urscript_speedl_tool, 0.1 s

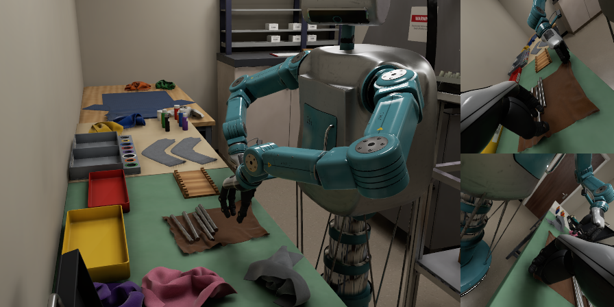R 56 568 1318, 1 100 -6, 24 -6 -97, 0, tips 11 53 119, 21 45 122, 3 58 126. L 12 506 1062, -6 100 6, 58 8 -81, 21, tips 15 -29 125, 21 -64 125, 4 -65 126. Base. Camera 589, 0 31 95, 100 0 0

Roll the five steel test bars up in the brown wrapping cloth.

speedl(in_tool([0.000, 0.000, 0.000, 0.00, 0.00, 0.00]), a=5) # right
rq_move(255) # right
set_thumb([0.000, 0.000, 0.000]) # right
set_index([0.000, 0.000, 0.000]) # right
set_middle([0.000, 0.000, 0.000]) # right
speedl(in_tool([0.010, -0.015, 0.052, -0.06, 0.06, 0.08]), a=5) # left
rq_move(202) # left
set_thumb([0.000, 0.000, 0.000]) # left
set_index([0.000, 0.000, 0.000]) # left
set_middle([0.000, 0.000, 0.000]) # left
set_base([0.000, 0.000, 0.00])
